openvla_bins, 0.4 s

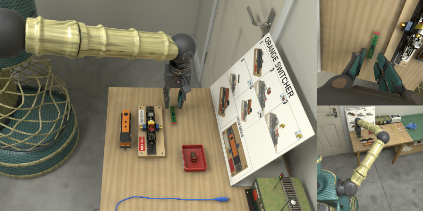R 52 -18 1159, -7 66 75, -100 -2 -8, 33. Camera 1715, 7 -67 -74

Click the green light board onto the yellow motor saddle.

126 140 141 128 128 128 75
